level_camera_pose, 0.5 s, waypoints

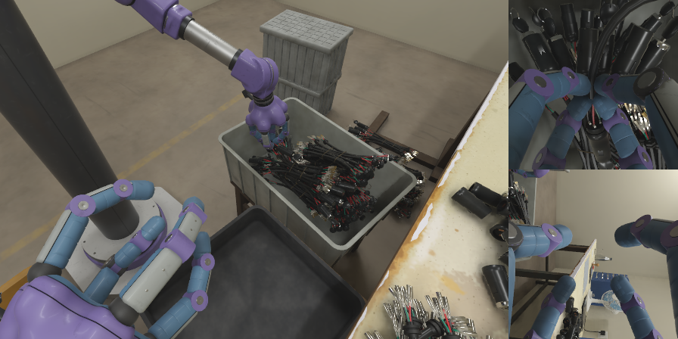R -97 293 170, 37 12 92, 66 -73 -18, 66, tips 0 -43 179, 43 0 179, 0 43 179, -43 0 179. L 58 698 716, 17 98 7, 17 -10 98, 10, tips 0 15 178, 15 -1 177, 1 -15 178, -11 1 177. Camera 1195, 0 76 64, 100 0 0
R476573292537512592566427482066t500500500i500500500m500500500r500500500 L515674429517598507517490598010t500500500i500500500m500500500r500500500

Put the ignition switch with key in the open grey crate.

R476573293537512592566427482066t500499500r500499500 L515675429516598509518488598000t504483489i475514482m493522486r516487489
